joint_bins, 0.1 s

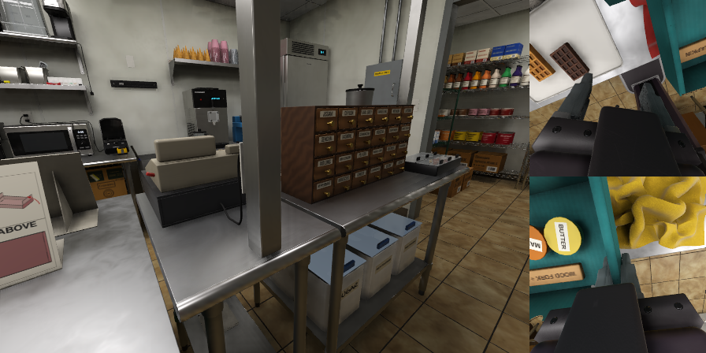R joints 22 -5 79 85 28 10 -49, 361 -291 121, 20 1 -98, 0 -100 -1, 13. L joints -24 22 30 101 0 28 -12, 392 40 188, 0 0 -100, -59 -81 0, 72. Torso joints 812. Base. Camera 1579 1060 382, -79 54 -28, 57 82 -3

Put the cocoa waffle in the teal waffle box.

128 128 128 128 128 128 128 19 142 134 132 126 130 120 137 195 128 128 128 128
